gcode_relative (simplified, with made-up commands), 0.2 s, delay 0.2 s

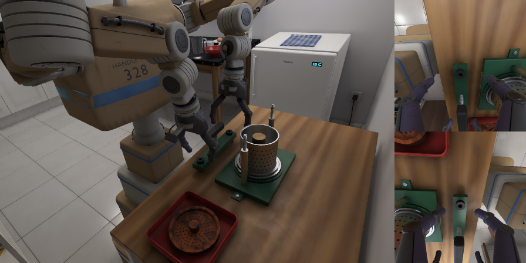R 323 -86 67, 0 17 -98, -100 1 0, 57, tips 0 -37 146, 0 37 147. L 324 81 67, 0 -18 -98, 100 -1 0, 104, tips 0 60 146, 0 -60 147. Base. Camera 640 -469 459, -53 65 -54, 80 59 -9

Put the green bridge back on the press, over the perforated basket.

T1 G91 G1 X0.1 Y-0.3 Z-11.2 A0.0 B0.0 C0.0 S51.5
T1 M100 (thumb) 0.0 5.0 0.0
T1 M100 (index) 0.0 -5.3 0.0
T2 G91 G1 X-0.9 Y-0.8 Z-0.2 A0.0 B0.0 C0.0 S89.4
T2 M100 (thumb) 0.0 -12.4 0.0
T2 M100 (index) 0.0 13.2 0.1
